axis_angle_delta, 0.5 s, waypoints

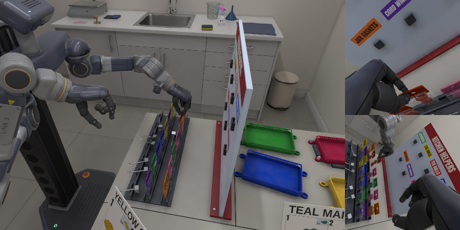R 426 -261 391, 29 0 -96, 55 82 17, 15, tips 15 25 125, 15 67 126, 6 43 75, -10 40 66, -21 39 59. L 593 105 171, 5 1 -100, -99 -8 -5, 0, tips 15 -37 124, 17 -51 125, 6 -44 68, -9 -40 60, -21 -40 54. Base. Camera 705 -726 788, -15 78 -60, 98 18 0

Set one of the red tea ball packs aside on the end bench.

right position: 0.0 0.1 0.0; rotation: -0.36 0.22 -0.90 0.8; gripper: 1.5; thumb: 0.0 0.0 0.0; index: 0.0 0.0 0.0; middle: 0.0 0.0 0.0; ring: 0.0 0.0 0.0; little: 0.0 0.0 0.0
left position: 4.7 0.0 -3.2; rotation: 0.01 -0.01 -1.00 0.5; thumb: 0.0 -0.7 -0.2; index: 0.1 0.6 -0.2; middle: 0.0 -0.1 -0.3; ring: -0.1 -0.2 -0.3; little: 0.0 -0.1 -0.2
base: 0.0 0.0 0.0
